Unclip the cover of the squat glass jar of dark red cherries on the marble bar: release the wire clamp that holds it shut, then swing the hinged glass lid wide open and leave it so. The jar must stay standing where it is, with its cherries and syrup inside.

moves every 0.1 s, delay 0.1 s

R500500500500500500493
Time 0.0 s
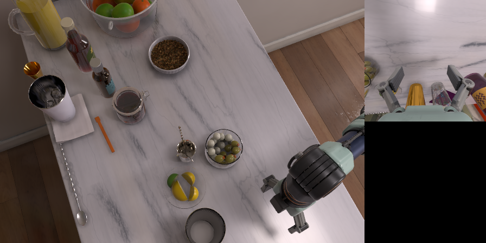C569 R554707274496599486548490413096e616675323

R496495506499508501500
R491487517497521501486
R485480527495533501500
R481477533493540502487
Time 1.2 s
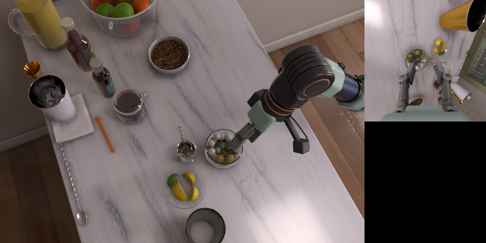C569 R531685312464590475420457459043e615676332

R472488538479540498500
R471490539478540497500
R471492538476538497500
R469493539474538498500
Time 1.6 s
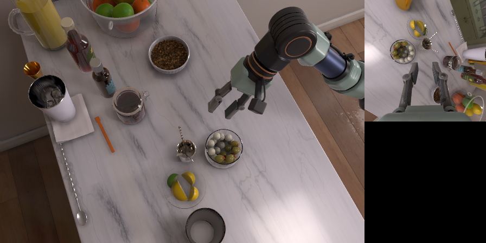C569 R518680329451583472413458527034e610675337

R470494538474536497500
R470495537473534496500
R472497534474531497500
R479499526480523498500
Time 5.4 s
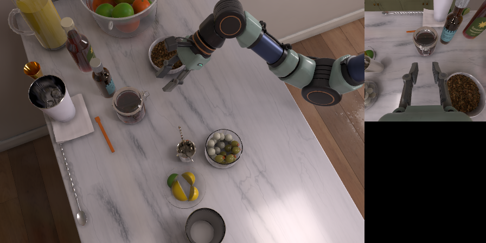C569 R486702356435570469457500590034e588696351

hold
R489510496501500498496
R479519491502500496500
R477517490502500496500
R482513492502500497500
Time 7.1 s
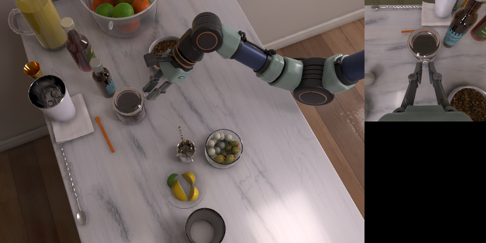C569 R476710351439574471457500590015e581693350

R500504500
R500507500499500501500
R501510501499500503500
R502513501498500503500
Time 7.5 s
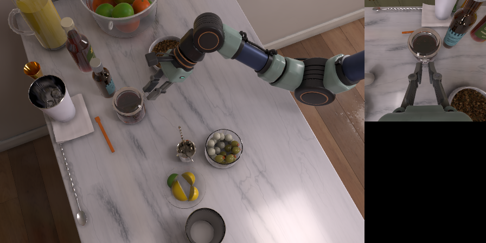C569 R476710352437572470457500590015e582694350

R503515501498500503500
R501515500498500504500
R499514499498500503500
R498510499499500503500
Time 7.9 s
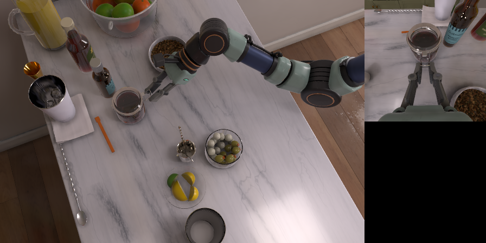C569 R477714352432566467457500590016e587696350

R498511498499500501500
R497511498500500500500
R497510498500500499514
hold
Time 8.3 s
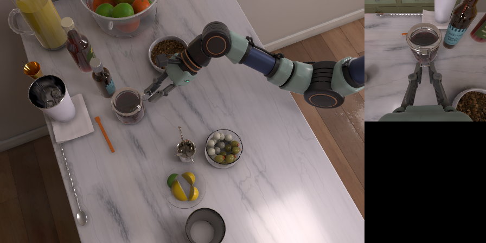C569 R477715352429561466456500590016e589697349

R498503498
hold
R501498500
R502488500501500498500
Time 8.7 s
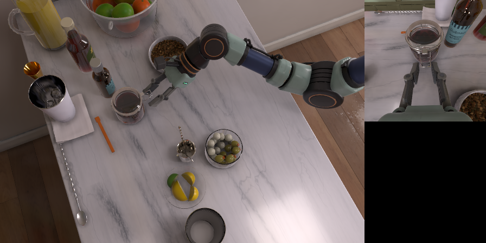C569 R476717352430563466456500590030e588697349

R503477501502500496500
R503474502
R503478502501500498500
R502488502501500498500
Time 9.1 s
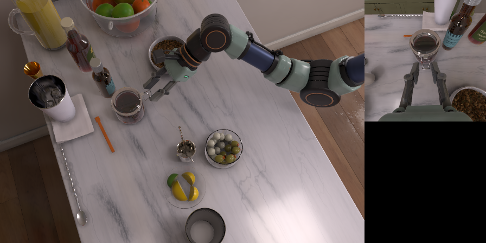C569 R478708352432566467457500590030e586696350

R500496500
hold
hold
R495501498500499500488
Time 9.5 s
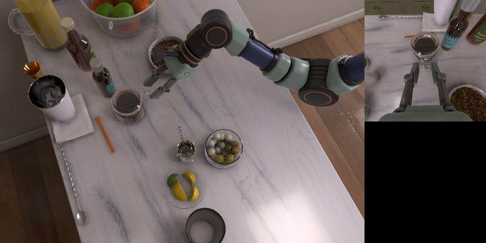C569 R478706352433567468457500590030e585695350

R490503496
R491503496
R495503498
R498502499500500501500
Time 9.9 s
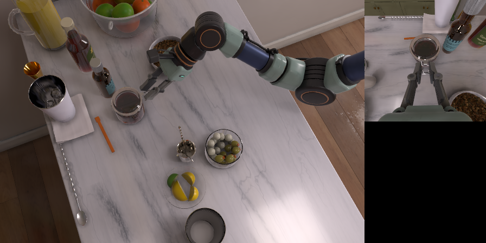C569 R475707351434567467456500590018e583694350

hold
hold
hold
R500501500500500500492
hold
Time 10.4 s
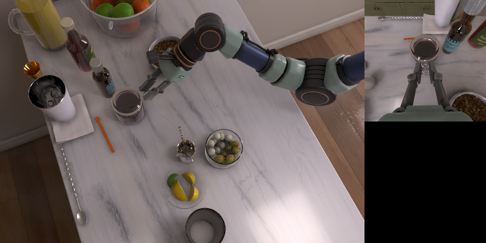C569 R474708351433567467456500590018e583694350

R500500500
hold
R500498500
R500494500
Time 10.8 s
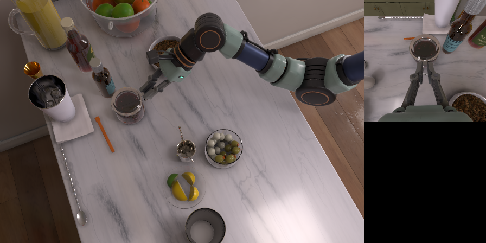C569 R474708351433567467456500590010e583694350

R499489499
R497484499
R495481498
R493479496
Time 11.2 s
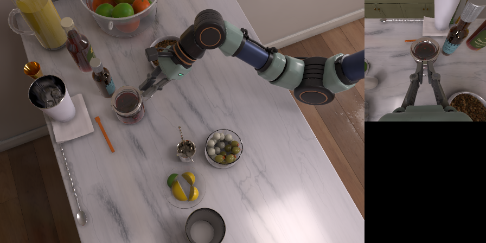C569 R474703351433567467456500590010e581693350

R491480495
R488481494
R487483494500500499500
R485483493
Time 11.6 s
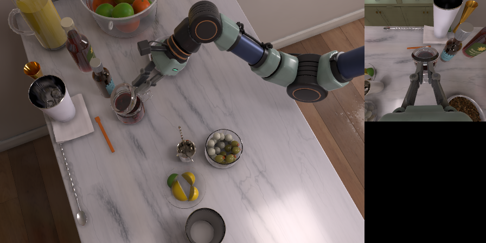C569 R470694349433567467456500590010e575690351

R483485492501500498500
R483488491502500495500
R482489491504500493500
R482491491505500491500
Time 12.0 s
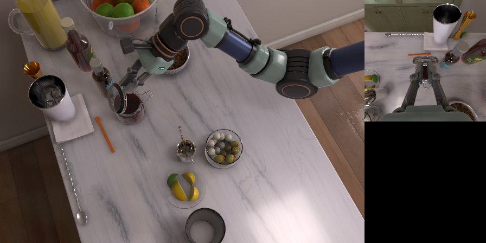C569 R463688345436570468456500590010e566684350

R482494491506500489500
R481495491507500487500
R483497491507500486500
R483498491507500485500
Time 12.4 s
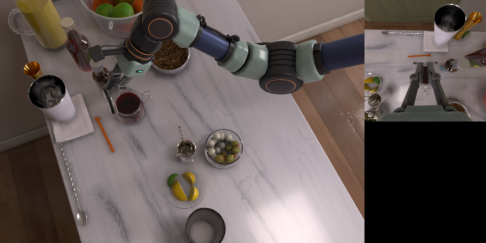C569 R455685341449582475456500590010e552671348

R484500491507500486500
R485501492507500487500
R488501494506500490500
R490501495504500493500
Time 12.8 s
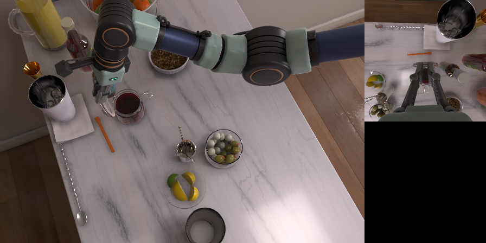C569 R447685337469594484455501590010e539651343

R493500497503500496500
hold
hold
hold
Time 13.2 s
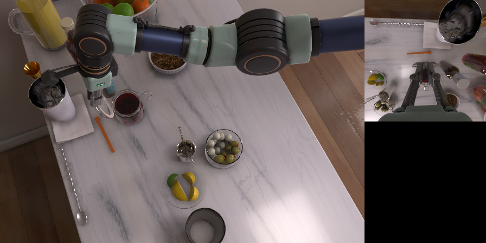C569 R445686336477597489455500589010e534637341

hold
hold
hold
R499500500
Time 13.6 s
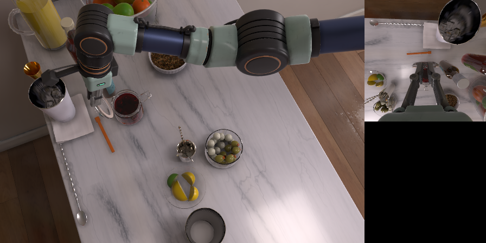C569 R445686336476596488455500589010e534638341

hold
R499499500
hold
hold
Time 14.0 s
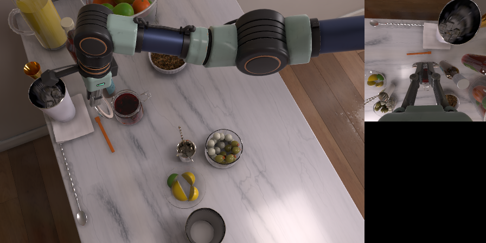C569 R444686336476596488455500589010e534637341

R499500500500500500512
hold
hold
hold
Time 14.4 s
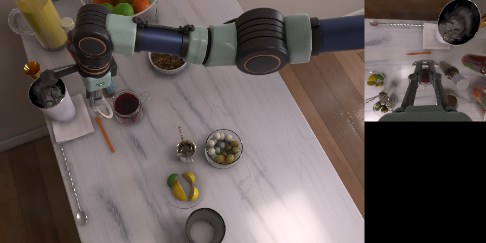C569 R444686336476596488455500589020e534637341

R502495501498500502517
R507485503496500506500
R514480507495501510537
R522478511494501513500
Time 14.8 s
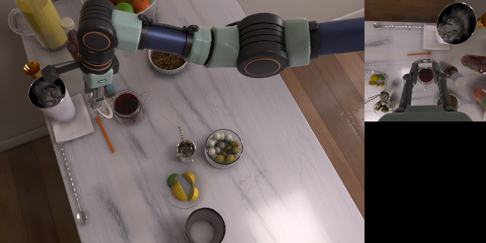C569 R445682337472595486455500590039e536644342

R529478515492500515532
R534480517491499516500
R535484517492499515500
R530489514493500512500
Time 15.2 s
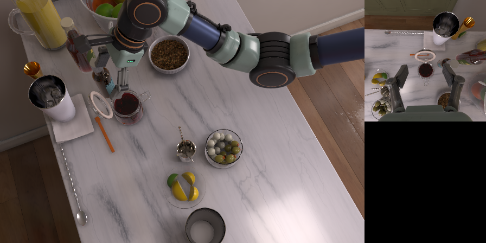C569 R457672342451584477456500590080e548666348

R521494510494500509500
R510497506
R503500502
hold
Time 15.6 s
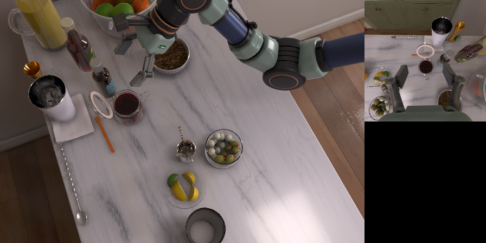C569 R467669347440574471456500590080e558676352

R500501500500500500500
R500500500
hold
hold
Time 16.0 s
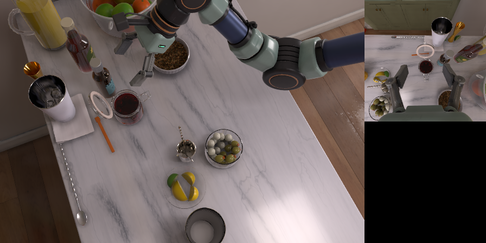C569 R467669347440574471456500590080e558676352

hold
hold
hold
hold
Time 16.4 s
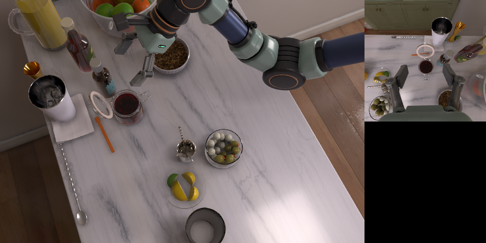C569 R467669347440574471456500590080e558676352

hold
hold
hold
hold
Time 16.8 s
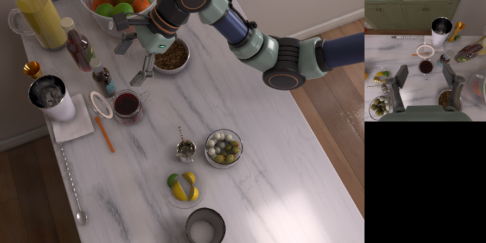C569 R467669347440574471456500590080e558676352

done
